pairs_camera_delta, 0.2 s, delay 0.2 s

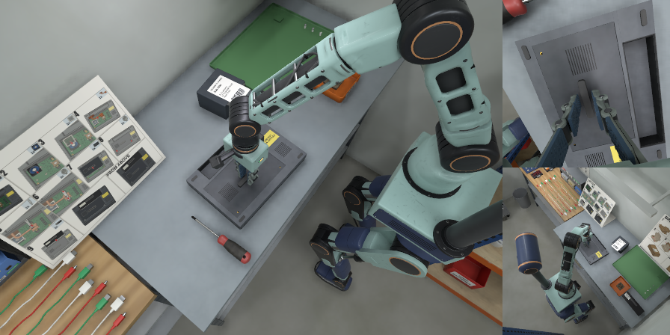R -13 22 917, 0 44 90, -75 -59 29, 23. Base. Camera 884, 0 -45 -89

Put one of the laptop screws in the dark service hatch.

position x=+0 y=-2 z=-2 rotation rx=-0.1 ry=+0.0 rz=+0.2 grip=+13 | base forward=+0 left=+0 turn_left=+0.0
